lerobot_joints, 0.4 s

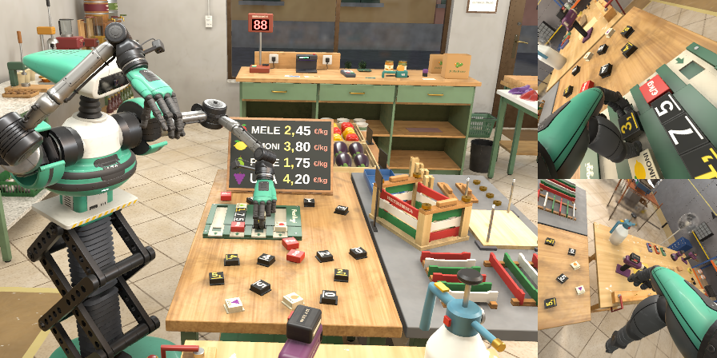R joints 123 35 -66 83 -101 107 -136, 515 -153 462, 0 0 -100, 100 0 0, 96, tips 15 -12 123, 21 106 124, 4 106 125, -13 107 122, -28 104 102. L joints 95 86 -103 107 114 -46 -50, 447 328 29, 2 -1 -100, -56 83 -2, 49, tips 15 -15 124, 24 -78 125, 6 -79 125, -10 -41 61, -21 -40 57. Torso joints 248. Base. Camera 1392 -972 775, -54 77 -35, 82 58 2
{"right_j1.pos": 123.0, "right_j2.pos": 35.4, "right_j3.pos": -65.7, "right_j4.pos": 83.3, "right_j5.pos": -101.3, "right_j6.pos": 106.6, "right_j7.pos": -135.7, "right_grip.pos": 100, "right_thumb_x.pos": 14.9, "right_thumb_y.pos": -12.0, "right_thumb_z.pos": 123.1, "right_index_x.pos": 21.1, "right_index_y.pos": 105.6, "right_index_z.pos": 124.2, "right_middle_x.pos": 3.9, "right_middle_y.pos": 106.3, "right_middle_z.pos": 125.3, "right_ring_x.pos": -12.6, "right_ring_y.pos": 106.7, "right_ring_z.pos": 121.6, "right_little_x.pos": -28.2, "right_little_y.pos": 104.4, "right_little_z.pos": 102.2, "left_j1.pos": 94.8, "left_j2.pos": 86.4, "left_j3.pos": -103.2, "left_j4.pos": 106.9, "left_j5.pos": 114.0, "left_j6.pos": -46.3, "left_j7.pos": -49.7, "left_grip.pos": 51, "left_thumb_x.pos": 14.9, "left_thumb_y.pos": -14.8, "left_thumb_z.pos": 124.3, "left_index_x.pos": 24.0, "left_index_y.pos": -78.3, "left_index_z.pos": 125.5, "left_middle_x.pos": 6.3, "left_middle_y.pos": -78.6, "left_middle_z.pos": 125.3, "left_ring_x.pos": -9.7, "left_ring_y.pos": -40.7, "left_ring_z.pos": 61.3, "left_little_x.pos": -21.3, "left_little_y.pos": -39.5, "left_little_z.pos": 57.0, "t1.pos": 248.0, "forward.pos": 0.0, "left.pos": 0.0, "turn_left.pos": 0.0}

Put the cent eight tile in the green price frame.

{"right_j1.pos": 123.0, "right_j2.pos": 35.4, "right_j3.pos": -65.7, "right_j4.pos": 83.3, "right_j5.pos": -101.3, "right_j6.pos": 106.6, "right_j7.pos": -135.7, "right_grip.pos": 100, "right_thumb_x.pos": 14.9, "right_thumb_y.pos": -12.0, "right_thumb_z.pos": 123.1, "right_index_x.pos": 21.1, "right_index_y.pos": 105.6, "right_index_z.pos": 124.3, "right_middle_x.pos": 3.9, "right_middle_y.pos": 106.3, "right_middle_z.pos": 125.3, "right_ring_x.pos": -12.6, "right_ring_y.pos": 106.7, "right_ring_z.pos": 121.6, "right_little_x.pos": -28.2, "right_little_y.pos": 104.3, "right_little_z.pos": 102.2, "left_j1.pos": 94.8, "left_j2.pos": 86.1, "left_j3.pos": -103.2, "left_j4.pos": 106.8, "left_j5.pos": 113.8, "left_j6.pos": -46.3, "left_j7.pos": -49.3, "left_grip.pos": 51, "left_thumb_x.pos": 15.0, "left_thumb_y.pos": -14.9, "left_thumb_z.pos": 124.3, "left_index_x.pos": 24.0, "left_index_y.pos": -78.1, "left_index_z.pos": 125.5, "left_middle_x.pos": 6.3, "left_middle_y.pos": -78.7, "left_middle_z.pos": 125.2, "left_ring_x.pos": -9.7, "left_ring_y.pos": -40.6, "left_ring_z.pos": 65.7, "left_little_x.pos": -21.3, "left_little_y.pos": -39.2, "left_little_z.pos": 59.6, "t1.pos": 248.0, "forward.pos": 0.0, "left.pos": 0.0, "turn_left.pos": 0.0}
